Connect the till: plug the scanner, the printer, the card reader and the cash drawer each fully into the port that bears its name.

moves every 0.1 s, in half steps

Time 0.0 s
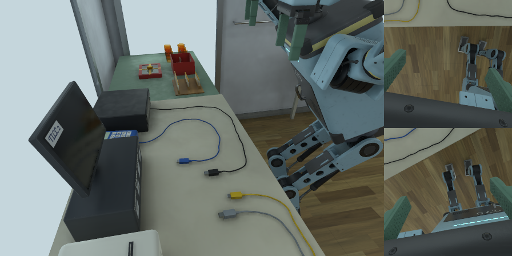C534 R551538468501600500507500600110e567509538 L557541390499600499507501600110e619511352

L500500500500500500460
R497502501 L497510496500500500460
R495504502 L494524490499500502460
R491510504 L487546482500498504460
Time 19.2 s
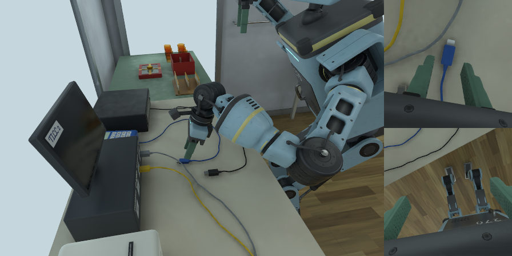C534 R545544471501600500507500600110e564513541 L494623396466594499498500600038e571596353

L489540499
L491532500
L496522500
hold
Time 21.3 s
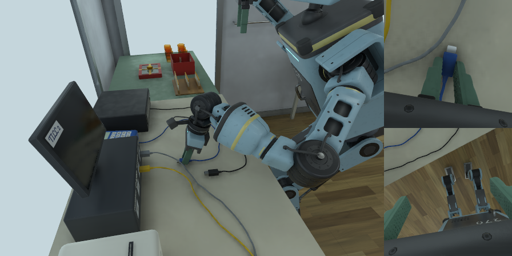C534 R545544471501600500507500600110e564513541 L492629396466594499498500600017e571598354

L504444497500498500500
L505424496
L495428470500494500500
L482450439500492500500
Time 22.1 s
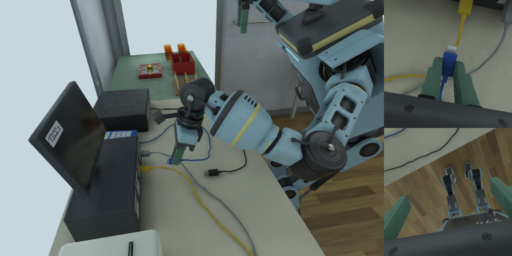C534 R545544471501600500507500600110e564513541 L486612376466594496489500599017e570590351

L455516425497492501500
L451528446497494501500
L456530468
L467526485
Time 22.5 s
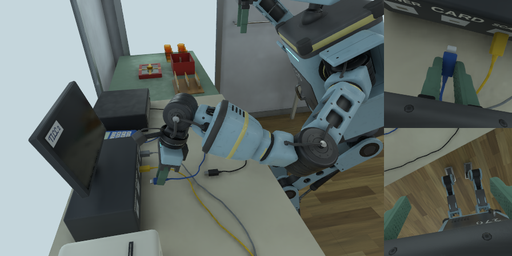C534 R545544471501600500507500600110e564513541 L475616360467594494483500599017e566589354

L482516495500500500500
L493506501
hold
hold
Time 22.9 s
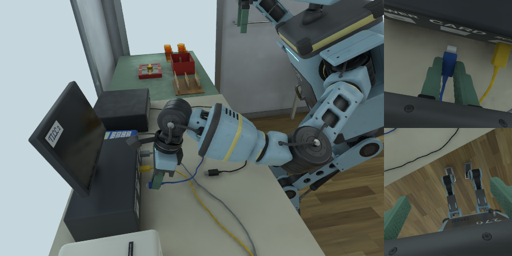C534 R545544471501600500507500600110e564513541 L472619360467594494483500599017e564589356

L495498497
L488498496
L484498496
L483500498
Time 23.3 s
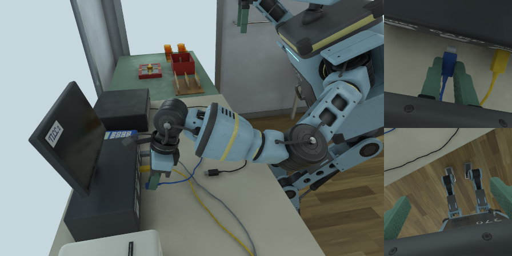C534 R545544471501600500507500600110e564513541 L470618359467594494483500599017e562589357

L483500498
L481500497
L481500497
L481500497
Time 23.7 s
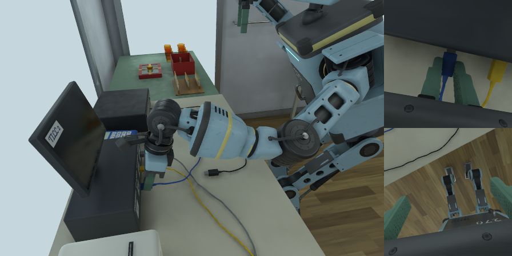C534 R545544471501600500507500600110e564513541 L467618358468594494483500599017e559587360

L477500497
L475500496
L480500499
hold
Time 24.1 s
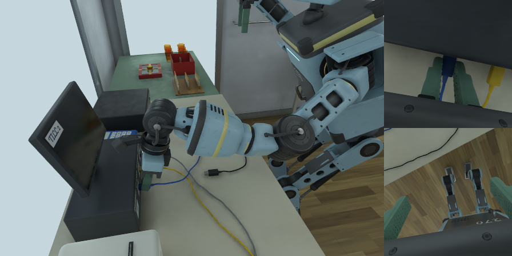C534 R545544471500600500507500600110e564513541 L466618358469595495483500599017e556586363

hold
L487500498
L493500501
L497500501
L502500501
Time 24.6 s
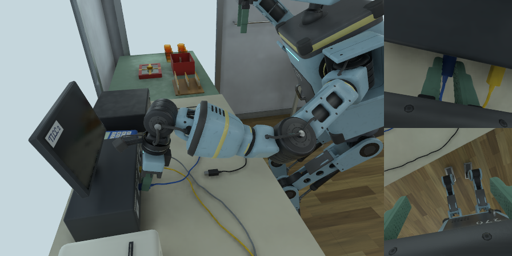C534 R545544471501600500507500600110e564513541 L466618358468594494483500599017e557587361

L503500504
Le506496492
hold
hold
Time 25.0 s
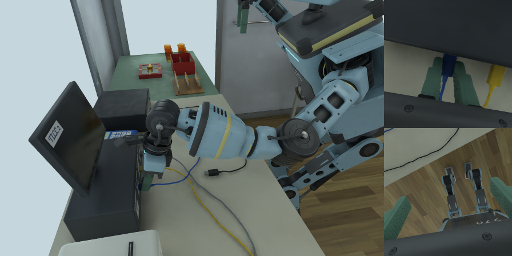C534 R544544471501600500507500600110e564513541 L466618358466594494483500598017e559587360

L500500500500500500500
hold
hold
hold
L502500501500500500521
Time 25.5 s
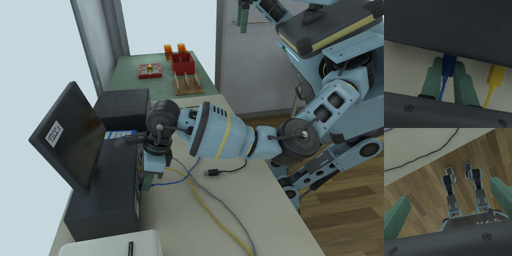C534 R545544471501600500507500600110e564513541 L466618358466594494483500598017e559587360

hold
hold
hold
L500498500
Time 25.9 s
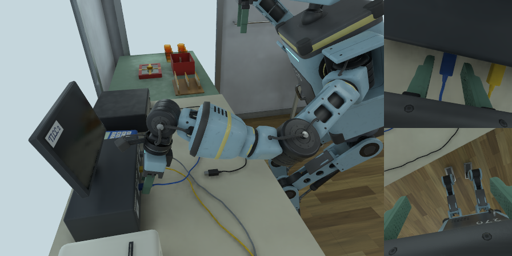C534 R545544471501600500507500600110e564513541 L466618358466594494483500598038e559587360

L504486500
L512470504
L532456512501500498500
L556452522501502498500
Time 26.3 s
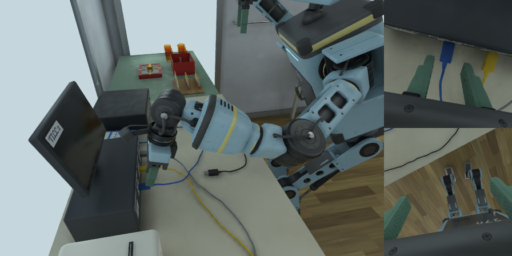C534 R545544471501600500507500600110e564513541 L469613360466594494483500598038e560586358

L577468530500502500500
L591490538500502500500
L595506542501504498500
L596512545501504498500
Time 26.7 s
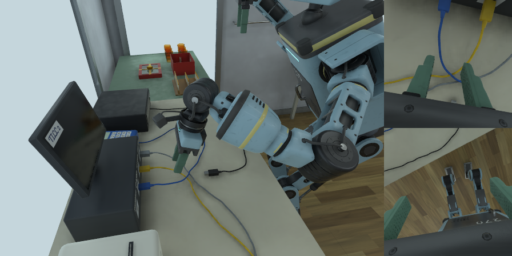C534 R545544471501600500507500600110e564513541 L490609369466594494485501599038e573588348

L594520544501504498500e570492455
L593526543502504501500
L590532539503504499500
L582536537501504498500
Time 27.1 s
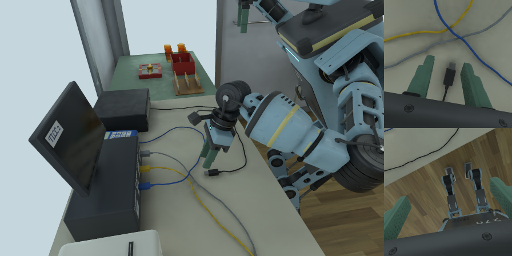C534 R545544471501600500507500600110e564513541 L507614377466594495488500599038e588585339

L565532531
L547524522
L524512510
L509506505
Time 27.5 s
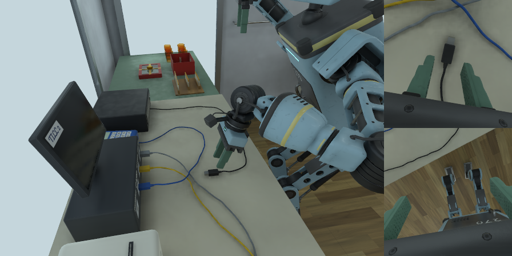C534 R545544471501600500507500600110e564513541 L518619382466594496489500599038e595581336

hold
hold
L496512500
L492524498
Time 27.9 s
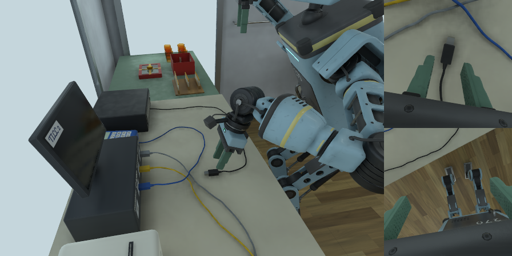C534 R545544471501600500507500600110e564513541 L518621382466594496489500599038e595581336

L490538497
L487542498
L491538500
L494526499
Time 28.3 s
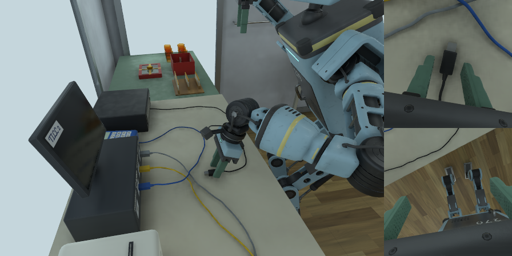C534 R545544471501600500507500600110e564513541 L515629381466594496489500599038e594585337

hold
L500504500
hold
hold
L500500500500500500462
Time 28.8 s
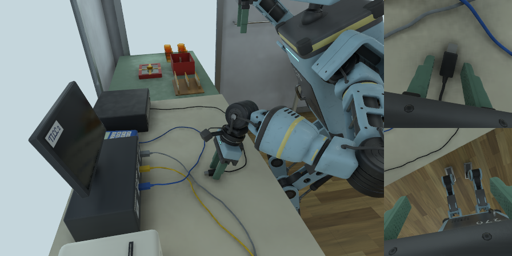C534 R545544471501600500507500600110e564513541 L515630381466594496489500599038e594585337

hold
hold
hold
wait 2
L500498500
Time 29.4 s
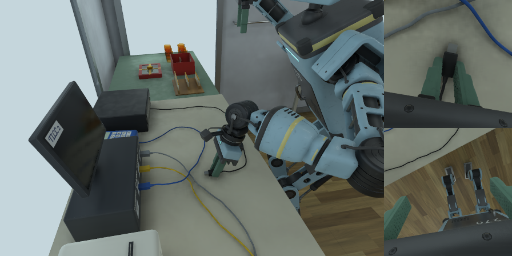C534 R545544471501600500507500600110e564513541 L515630381466594496489500599017e594585337

L498484499
L496466495
L490446488
L482430477
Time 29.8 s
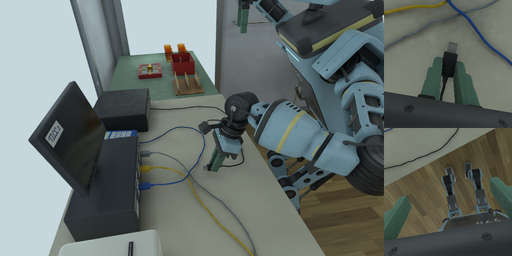C534 R545544471501600500507500600110e564513541 L514623380466594496489500599017e593584337

L467434459500498500500
L453450442
L441472431500496500500
L436490427500496500500
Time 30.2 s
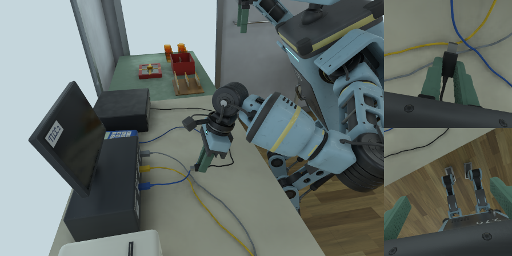C534 R545544471501600500507500600110e564513541 L503612366467594496487500599017e589583338

L437500425500496500500
L437502425499496502500
L435506426497496501500
L432512431
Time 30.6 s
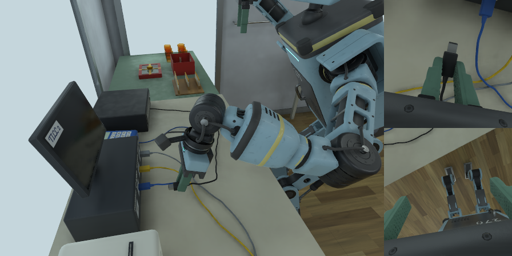C534 R545544471501600500507500600110e564513541 L489612350467594495484500599017e581586343

L435522447499498502500
L442530464499498502500
L456528480
L470524489
